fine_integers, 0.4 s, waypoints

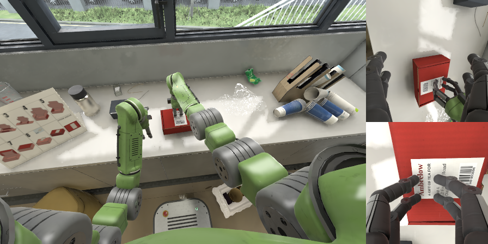R 661 -42 88, 3 0 -100, -100 -5 -3, 22, tips 18 -19 146, 18 19 146, -18 19 147, -18 -19 147. L 524 132 205, 43 1 -91, 90 4 43, 126, tips 19 74 147, 18 -74 147, -18 -74 147, -18 74 147. Base. Head -7 56. Camera 104 -8 810, 55 -7 -83, -13 -99 0
66066,-4190,8838,-22583,21555,-324,2207,1841,-1930,14610,1842,1877,14647,-1842,1896,14699,-1842,-1876,14698,52437,13232,20475,19327,20252,4456,12610,1879,7390,14687,1842,-7379,14695,-1842,-7364,14686,-1842,7412,14693,0,0,0,-1257,9793

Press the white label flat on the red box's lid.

66111,-4233,8241,-22539,21405,-490,2299,1841,-2008,14610,1842,1883,14654,-1842,1887,14707,-1842,-1947,14712,52460,13233,20464,19328,20254,4452,12610,1873,7380,14692,1842,-7369,14702,-1842,-7354,14694,-1842,7402,14700,-15,24,-7,-1264,9793
